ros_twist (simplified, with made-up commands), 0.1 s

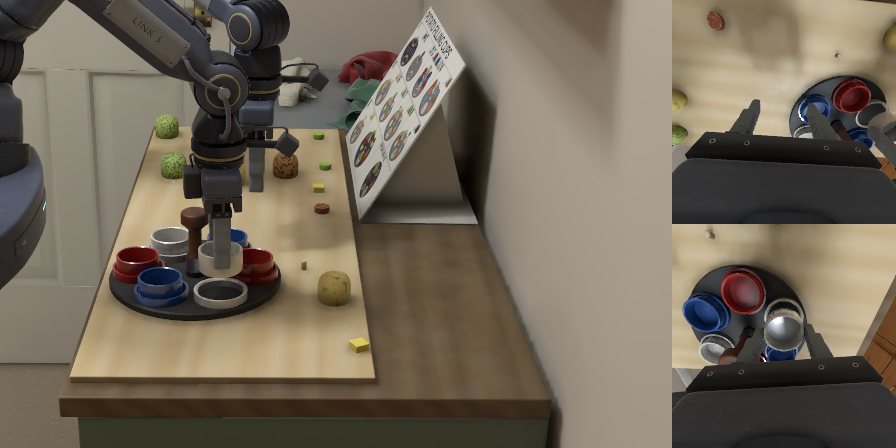R 464 -226 92, 0 0 -100, 14 -99 0, 57. L 509 -20 118, 0 0 -100, -1 -100 0, 67. Base. Camera 532 -1518 682, 6 92 -39, 100 -5 3

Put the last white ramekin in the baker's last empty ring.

right_twist: {linear: {x: -0.003, y: -0.003, z: -0.062}, angular: {x: 0.00, y: 0.00, z: 0.00}}
right_gripper: {position: 0.052}
left_twist: {linear: {x: 0.000, y: 0.000, z: 0.000}, angular: {x: 0.00, y: 0.00, z: 0.00}}
left_gripper: {position: 0.067}
cmd_vel: {linear: {x: 0.000, y: 0.000}, angular: {z: 0.00}}
